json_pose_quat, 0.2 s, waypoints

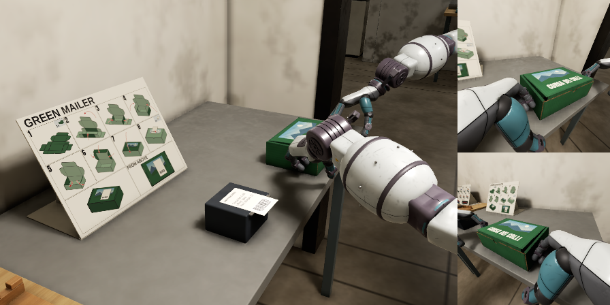R 612 -155 52, -8 56 -83, 99 12 -1, 68, tips 22 13 153, 29 101 155, 6 103 154. L 662 159 48, -21 -53 -82, -92 38 -1, 69, tips 21 -13 153, 29 -101 154, 6 -104 154. Base. Camera 477 1266 596, 34 -84 -42, -93 -38 0
{"right": {"position": [0.612, -0.155, 0.052], "rotation": [0.224, -0.634, -0.716, -0.190], "gripper": 0.068, "thumb": [0.022, 0.013, 0.153], "index": [0.029, 0.101, 0.155], "middle": [0.006, 0.103, 0.154]}, "left": {"position": [0.662, 0.159, 0.048], "rotation": [0.247, 0.530, -0.793, 0.170], "gripper": 0.069, "thumb": [0.021, -0.013, 0.153], "index": [0.029, -0.101, 0.154], "middle": [0.006, -0.104, 0.154]}, "base": [0.000, 0.000, 0.000]}

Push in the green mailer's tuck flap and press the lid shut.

{"right": {"position": [0.637, -0.156, 0.064], "rotation": [0.226, -0.630, -0.718, -0.190], "gripper": 0.071, "thumb": [0.021, 0.013, 0.153], "index": [0.031, 0.106, 0.155], "middle": [0.006, 0.103, 0.155]}, "left": {"position": [0.686, 0.152, 0.060], "rotation": [0.249, 0.525, -0.796, 0.171], "gripper": 0.071, "thumb": [0.022, -0.012, 0.154], "index": [0.032, -0.106, 0.155], "middle": [0.005, -0.104, 0.154]}}
